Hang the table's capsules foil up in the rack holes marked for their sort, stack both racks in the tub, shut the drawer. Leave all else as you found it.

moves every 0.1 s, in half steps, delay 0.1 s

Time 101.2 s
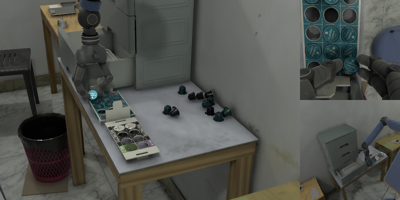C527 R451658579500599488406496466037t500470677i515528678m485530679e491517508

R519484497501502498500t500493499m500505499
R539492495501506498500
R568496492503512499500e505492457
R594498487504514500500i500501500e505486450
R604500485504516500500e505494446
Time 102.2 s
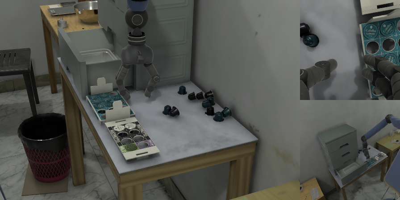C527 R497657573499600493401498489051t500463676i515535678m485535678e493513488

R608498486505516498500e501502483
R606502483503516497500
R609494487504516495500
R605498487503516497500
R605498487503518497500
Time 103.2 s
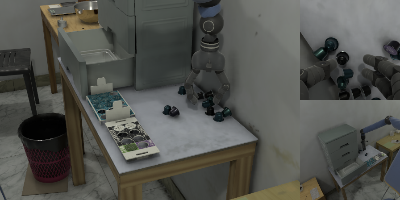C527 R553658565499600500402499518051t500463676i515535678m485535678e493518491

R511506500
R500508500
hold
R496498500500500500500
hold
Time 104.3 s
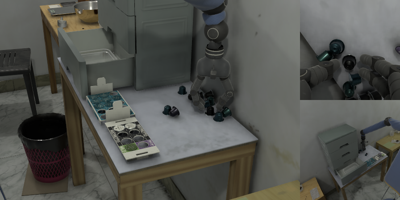C527 R555665564500600500402500520031t500473676i515525678m485526678e492524493

R496512500t500504499i500496499m500497499
Rt500502500i500499500m500499500
Ri500497500m500497500
R498496499t500504499i500496499m500497500
Rm500497499
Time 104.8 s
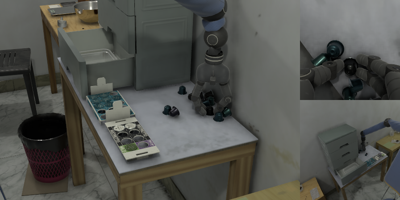C527 R555668564500600500402500520022t500477676i515520678m485522678e492525493

R497494501t500504499i500497499m500496499
R497482501
R497466501
R496446498500502500500i500499500
R491438496501506498500i500499500m500495499
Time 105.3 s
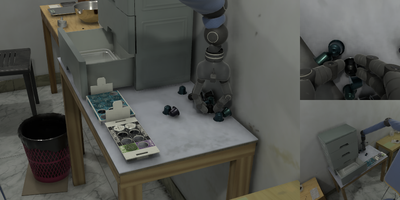C527 R555663564500600500402500520019t500479676i515517677m485522678e492521490

R479452489507524494500e501476444
R463474480513542490500i500499500
R449490472520556489500
R443496470525566487500
R439500468531572489500
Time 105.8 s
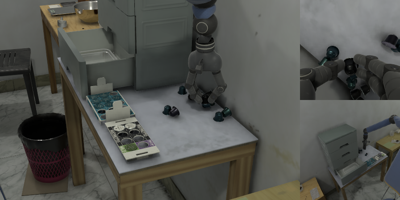C527 R546655559511599510416504554018t500479676i515516677m485522678e490520462

R435498469534574490500e463540364
R432500465539576495500e456540367
R432500465545578497500e446550369
R433502463549576501500e437552370
R433502463553574503500e430550376
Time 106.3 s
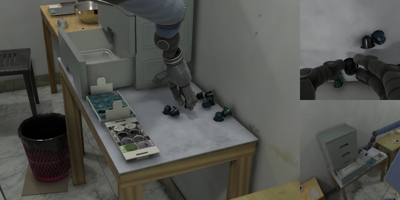C527 R529655551532590528473480594018t500479676i515516677m485522678e477531426

R435500464556572506500e426546385
R434500466560568507500e423542392
R437500465563564511500e420540400
R438500466566560514500e422538411
R439500464567556515500e427536426
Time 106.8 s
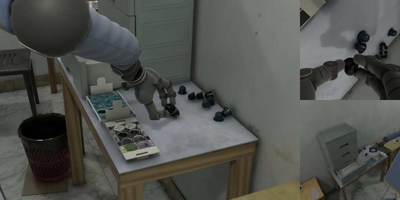C527 R512654541550573546535434567018t500479676i515516677m485522678e457542399

R442500463567552515500e434536440
R442500463570548518500e440536451
R440502462576544521500e444542462
R439502459578540521500e448546470
R437502459579538524500e456548480
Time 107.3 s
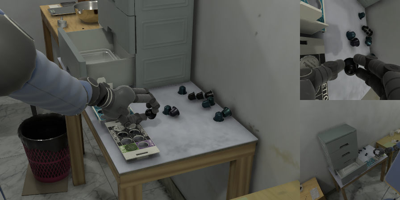C527 R497654531564549559566425491018t500479676i515516677m485522678e442552386

R439502459579532524500e462550488
R444502464573526522500e467550495
R454504470560518518500
R470510483539510510500
R485514494520504504500
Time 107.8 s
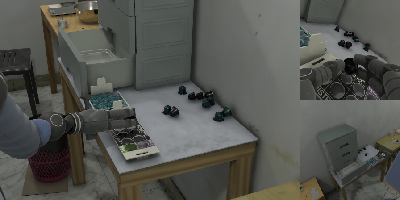C527 R483654521571525566570466437018t500479676i515516677m485522678e434562385

R494514500508502501500
R497512501
hold
R497500501499500497500
hold
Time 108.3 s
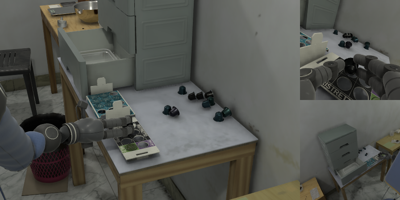C527 R482657521572521566569470434018t500479676i515516677m485522678e433565386

hold
R497506503500500500500t500502500m500497499
R497514503t500501500m500499500
R496510500t500499500i500501500m500501500
R494502500t500497500i500503500m500503500
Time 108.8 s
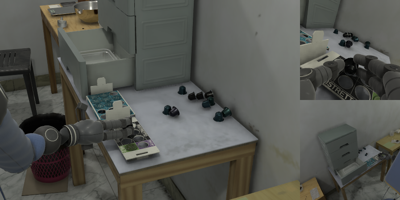C527 R482659521572521566569470434019t500478676i515516677m485522678e433567387

Rt500496500i500505500m500504500
R496496500t500494500i500510501m500506500
R497490501t500488500i500516501m500512500
R497484501i500514501m500509500
R497474501i500510500
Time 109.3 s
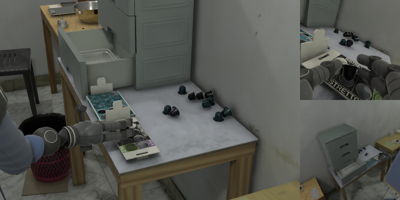C527 R481658521572521566569470434040t500468677i515528678m485531678e433566386

R499466502t500497500m500502500
R505462504494498498500i500502500
R511464511484496496500
R527478529464490492500e522458498
R546492545445484486500e536456508
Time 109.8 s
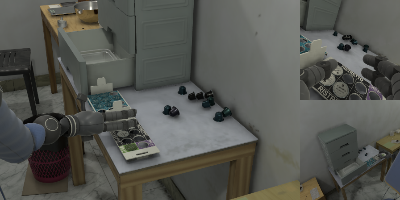C527 R483650523571525565570462439050t500463676i515535678m485535678e435559384

R558500554434478486500e540456514
R559500555432474487500e542456518
R557500552434470488500e548456524
R555500549437466489500e553458533
R554498546440464493500
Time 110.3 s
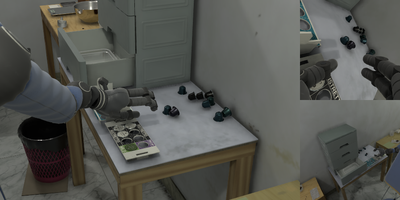C527 R500652537562553557570429490050t500463676i515535678m485535678e448549392

R552498547444462494500
R551502545446462495500
R554502548445456497500e575470585
R557502550444450499500e584464606
R561502551444446500500e586462622
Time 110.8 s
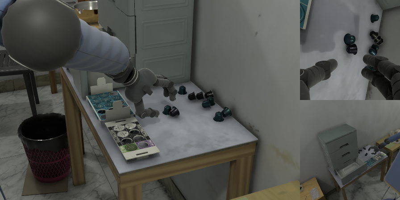C527 R515653549547576544555435552050t500463676i515535678m485535678e467541412

R563504552445444503500e583464638
R562502554448442506500
R562502554450438510500
R561502551456438512500e554478652
R556502547462442513500
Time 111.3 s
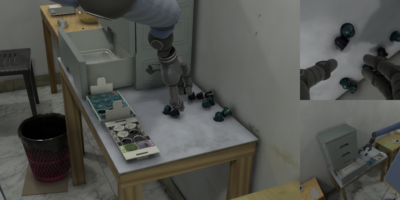C527 R534655562525594523512473596050t500463676i515535678m485535678e486532449

R551502545466444514500
R549502544470448514500
R546502541474452515500
R538504533481458514500
R523508523487472510500
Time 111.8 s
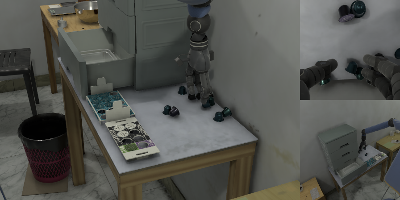C527 R548656573504600504464498593050t500463676i515535678m485535678e492527488

R511510511494486504500
R502510505498494499500
R497510501
hold
R497500503
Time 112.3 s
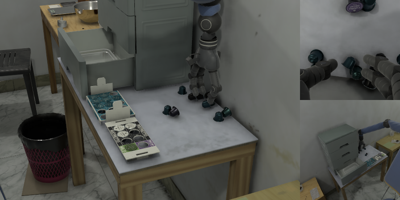C527 R551659575500600500455500589050t500463676i515535678m485535678e492528495

hold
hold
R496516500t500506500i500493500m500493500
R494534498t500512500i500488500m500487500
R494536500t500512500i500488500m500487500
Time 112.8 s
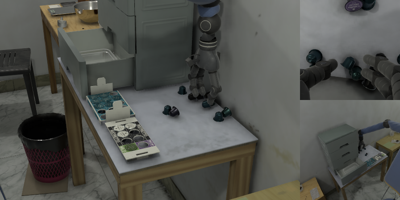C527 R550662575500600500455500589044t500466677i515532678m485532678e491531496

R498524499500500500500t500511500i500489500m500489500e496518520
R498512499t500503499i500497499m500497499
Rt500502500i500497500m500496500
Rt500501500m500498499
R497492501t500505499i500497500m500495499
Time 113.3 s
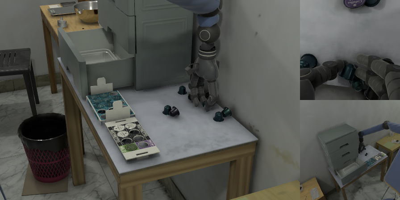C527 R550668575500600500455500589022t500477676i515521678m485521678e491533497

R497482501i500497499
R497466501
R494450500
R486442496500498500500
R462460493500490500500t500504499i500499500m500495499
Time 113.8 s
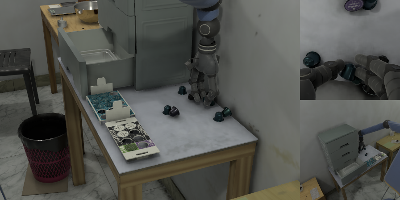C527 R550660575500600500455500589019t500478676i515518677m485521678e492527493

R436480487500482500500
R412492483499478502500e501484455
R398496479499474502500t500504499i500499500m500494498
R390496478499470502500
R391496476499470502500
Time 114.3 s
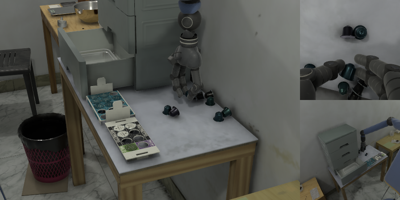C527 R528656571501600500438500578018t500479676i515517677m485521679e492522478

R393496477499472502500e497496460
R392498479499472502500e498494469
R390498478499470502500e497498471
R390498478499470502500e496504472
R393498477499472502500e497504477
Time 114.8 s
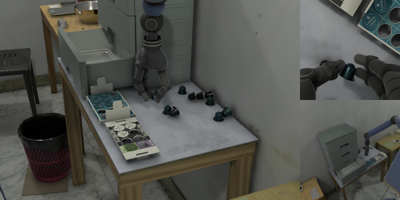C527 R499656564501600500418501558018t500479676i515517677m485521679e491521468

R393498477499472502500e498500480
R400498480499474502500e498502488
R414498484499476502500e499504493
R439502490499484502500
R467506495499492502500
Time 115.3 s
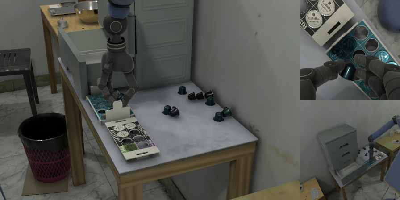C527 R472656559501600500407501536018t500479676i515517677m485521679e491521465

R486508498
R496508500
R497504501
R497500501
hold
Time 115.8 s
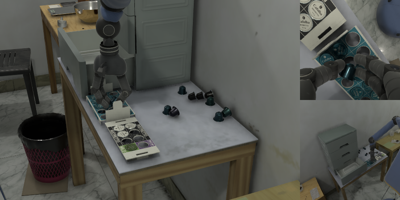C527 R470658558500600500406500534018t500479676i515517677m485521679e491523466

hold
R502502501t500502499m500497499
R504506500t500499500m500499500
Rt500498500i500502500m500502500
Rt500497500i500503500m500503500
R497494501t500497500i500505500m500504500
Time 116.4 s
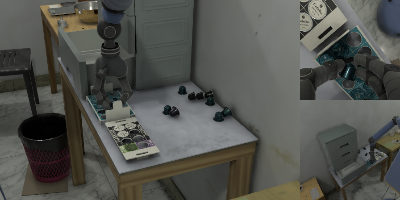C527 R471659558500600500406500534021t500477677i515518677m485522679e491523465

R499492502t500493500i500509501m500508500
R510494506500504500500t500488500i500515501m500512500
R527498513500510500500t500489500i500513501m500510499
R552498526500518500500
R573498537500524500500i500504500e503500523
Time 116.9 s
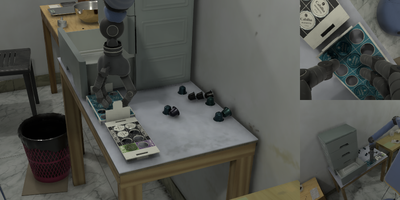C527 R475659560500600500408500539047t500465677i515533678m485534678e491523467

R587498545500528500500m500501500e504500536
R593498547501530498500e504506538
R592498545501530498500e503510540
R592498545501530498500e502514546
R593498547499532497500e501512550
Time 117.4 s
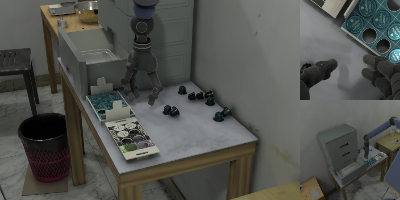C527 R501659572499600500422499563050t500463677i515535678m485535678e492524478

R591498546499532497500e501514561
R592498545499530497500e498516558
R592498545501530498500e496516561
R587500545501530498500e494518571
R580498542500526496500
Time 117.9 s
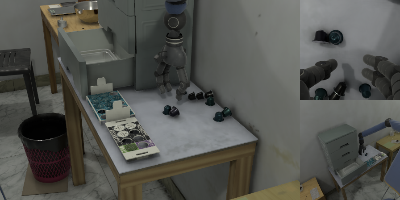C527 R527660585499600500445499583050t500463677i515535678m485535678e492527496

R559498531500520496500
R536496517501512498500
R515496506501506498500
hold
hold
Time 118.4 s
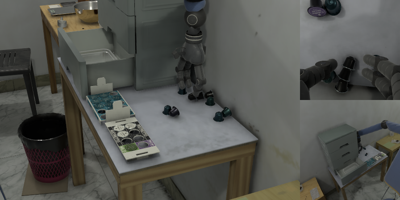C527 R540660590499600500457500590050t500463677i515535678m485535678e491529504

hold
hold
R497516501t500508500i500492500m500492500
R498534499t500512500i500488500m500488500
R496536498t500512500i500488500m500488500
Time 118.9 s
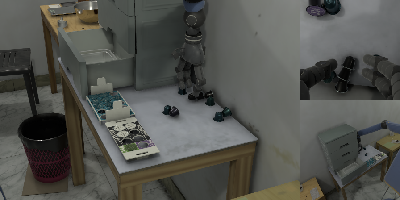C527 R540662590500600500456500590043t500467677i515532678m485532678e490532505

R497524501t500508500i500493500
R497512501t500503499i500497499m500497499
Rt500503500i500497500m500497500
Ri500499500m500499500
R498494499t500504499i500497499m500497499
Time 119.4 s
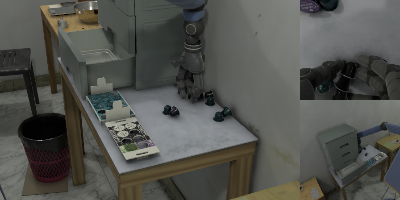C527 R540668590500600500456500590023t500477676i515522678m485522678e490534506

R498482499m500496499
R498468499
R495456496i500499500
R488452488500496500500e507470483
R473466467500488500500
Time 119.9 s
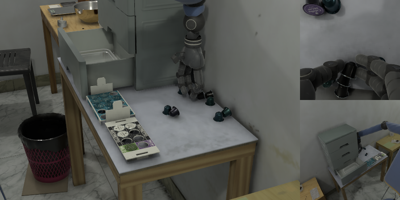C527 R539661589500600500456500590020t500478676i515519677m485522678e491529501

R458484446500482500500i500499500
R446494428500476500500t500503499
R438494416499472502500m500496499
R433496412499472502500i500499500m500495499e498484406
R435496412499472502500e494484409
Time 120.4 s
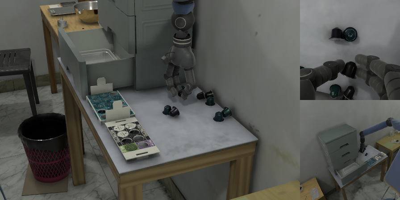C527 R526657571501600500438500579020t500479676i515519677m485522678e492523476

R434496414499470502500e491488412
R435496412499470502500t500504499e489488417
R435496412499472502500
R435496412499472502500
R435496412499470502500
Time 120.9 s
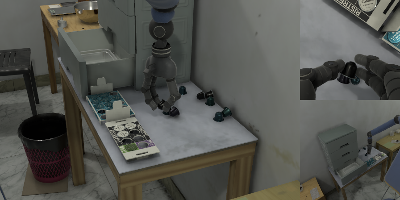C527 R508657546501600500419500559019t500479676i515518677m485522678e488519451

R436496415499470502500e476490421
R440496421499474502500e475490425
R447496430499478502500e474494431
R461500449497484501500
R477502473499490502500
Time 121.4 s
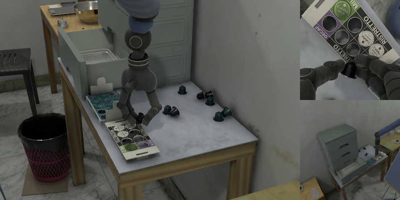C527 R492657525500600500407500537019t500479676i515518677m485522678e481517431

R491504490
R496504498
R497502501498500499500
hold
hold
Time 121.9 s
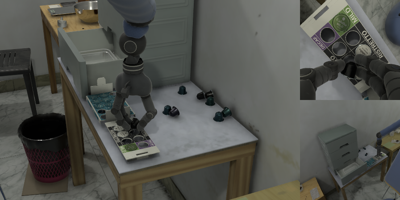C527 R490658522500600500406500534019t500479676i515518677m485522678e481517430

hold
R502502501t500502500m500497499
R504506500t500499500m500499500
R503504499t500499500i500502500m500502500
Rt500497500i500503500m500503500
R497494501t500496500i500505500m500504500
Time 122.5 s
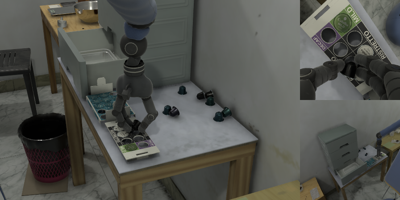C527 R491660522500600500406500534022t500477676i515519677m485523679e481518430

R497490501t500492500i500509501m500507500
R499484502t500488500i500514501m500511500
R501480503t500490500
R509482515501504498500i500508500
R519488532501510498500
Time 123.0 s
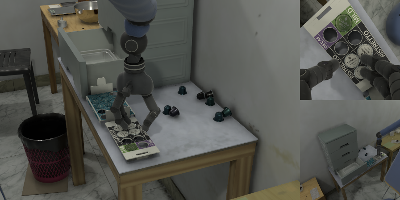C527 R492657523500600500406500534047t500465677i515533678m485534679e481517430

R538496555501520498500t500499500i500502500e519504547
R554500572502526496500e524506562
R561500582502530496500e525510571
R562498584503530497500e522514572
R564498585504530495500e520516573
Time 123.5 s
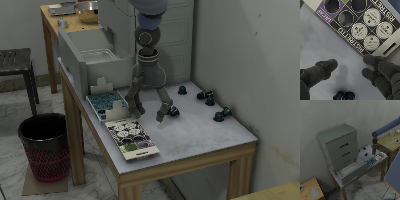C527 R506657540502600501416501554050t500463677i515535678m485536678e487519448

R564498585504530495500e517518574
R564498587504530495500e516520582
R564498585504530495500e514520586
R564500585504530495500
R564498585504530495500
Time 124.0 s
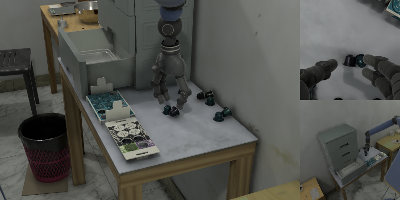C527 R525657564505600503435501576050t500463677i515535678m485536678e491523471

R564498585504530495500
R562498584504530495500
R557500576504528495500e497522585
R552498567504524495500e495516580
R535500545504516495500
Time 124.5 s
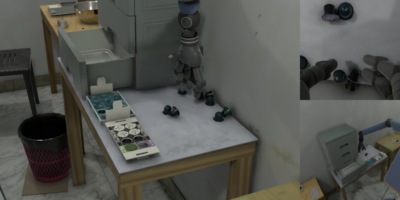C527 R543658586508600505459499591050t500463677i515535678m485536678e492528495

R516504524503508497500
R506508507501504498500
R499506502
R497504501
hold
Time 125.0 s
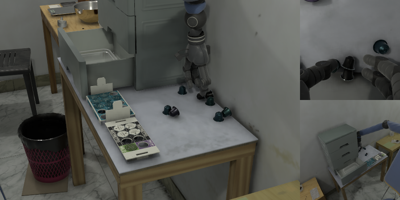C527 R547660591510599505465498594050t500463677i515535678m485536678e491531499

hold
hold
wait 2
R501514498500492500500t500508500i500492500m500491499
R503532499500486500500t500512500i500488500m500487499
R501536498501488498500t500512500i500488500m500487500
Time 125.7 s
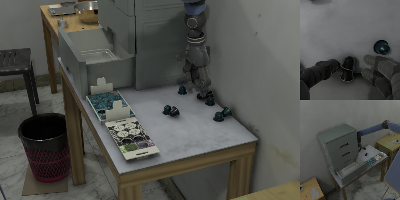C527 R547663591510599506461498592043t500467677i515532678m485532678e491533500

R500526500501494498500m500493500
R498512499t500503499i500498499m500498499
R497500501500498500500t500503500i500497500m500497500
Rt500501500i500501500m500499500
R497496501t500503499i500498500m500497500
